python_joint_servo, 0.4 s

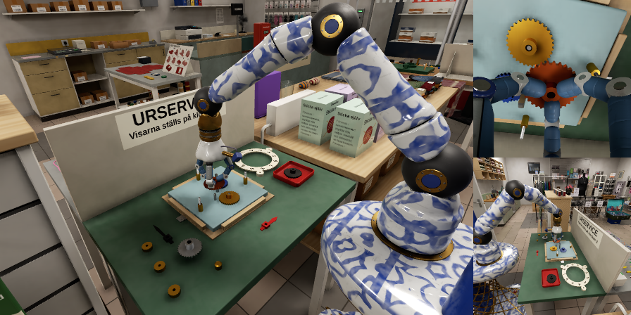R joints -6 39 20 90 -14 53 -40, 540 179 90, 0 2 -100, 34 94 1, 14, tips 0 -16 132, 13 7 132, -12 7 132. Torso joints 524. Base. Camera 11 580 549, 63 -60 -49, -70 -72 -2
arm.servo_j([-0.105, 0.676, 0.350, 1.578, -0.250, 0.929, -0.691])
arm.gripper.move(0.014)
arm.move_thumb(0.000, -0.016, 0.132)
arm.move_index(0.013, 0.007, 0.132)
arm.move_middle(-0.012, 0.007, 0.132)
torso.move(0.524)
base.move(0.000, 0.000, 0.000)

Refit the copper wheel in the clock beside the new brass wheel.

arm.servo_j([-0.114, 0.713, 0.338, 1.590, -0.263, 0.882, -0.681])
arm.gripper.move(0.000)
arm.move_thumb(0.000, -0.004, 0.123)
arm.move_index(-0.004, -0.003, 0.118)
arm.move_middle(0.005, -0.002, 0.117)
